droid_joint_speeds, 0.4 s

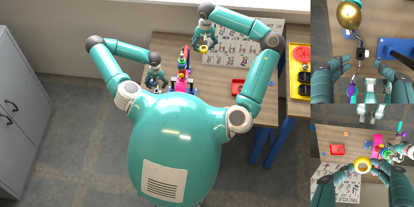R joints 143 47 -83 93 118 -93 -28, 459 -9 402, 0 0 -100, -27 96 0, 35, tips 0 -27 145, 12 26 147, -12 25 146. L joints 102 76 -96 126 -104 65 -6, 398 225 83, 0 0 -100, 13 -99 0, 53, tips 0 36 146, 12 -35 147, -12 -34 147. Torso joints 367. Base. Camera -630 -194 1704, 48 21 -85, 29 -95 -7

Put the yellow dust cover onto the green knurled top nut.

[0.07, -0.56, -0.02, -0.53, 0.00, 0.01, 0.03, 0.84, 0.000, 0.006, 0.000, 0.000, -0.005, 0.000, 0.000, -0.005, 0.000, 0.00, 0.00, 0.00, 0.00, 0.00, 0.00, 0.00, 0.58, 0.000, 0.000, 0.000, 0.000, 0.000, 0.000, 0.000, 0.000, 0.000, 0.000, 0.000, 0.000, 0.000]
